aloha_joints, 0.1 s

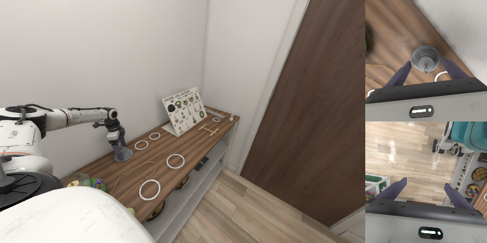R joints 153 69 -115 122 -53 107 -126, 295 -304 376, 0 0 -100, 0 100 0, 128. L joints 62 89 -87 66 100 -67 -62, 313 688 40, 0 0 -100, 60 80 0, 103. Torso joints 398. Base. Head 40 32. Camera 139 58 589, 65 55 -53, 64 -77 0
[1.077, 1.559, -1.517, 1.153, 1.754, -1.171, -1.083, 0.80, 2.666, 1.202, -2.009, 2.130, -0.933, 1.876, -2.197, 1.00, 0.398, 0.000, 0.000, 0.000, 0.698, 0.558]

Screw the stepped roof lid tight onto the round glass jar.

[1.041, 1.534, -1.538, 1.128, 1.778, -1.116, -1.094, 0.80, 2.666, 1.203, -2.010, 2.130, -0.934, 1.876, -2.197, 1.00, 0.398, 0.000, 0.000, 0.000, 0.697, 0.559]
